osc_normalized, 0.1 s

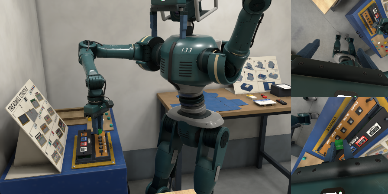R 463 -140 980, 0 -1 -100, 96 27 0, 21. L 379 172 1386, 0 0 -100, 0 -100 0, 110. Base. Camera 1128 798 1472, -68 -67 -30, -70 72 -2

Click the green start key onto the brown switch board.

[0.070, 0.114, -0.001, 0.001, -0.009, 0.237, 0.99, 0.000, 0.000, 0.000, 0.000, 0.000, 0.000, -1.00, 0.000, 0.000, 0.000]
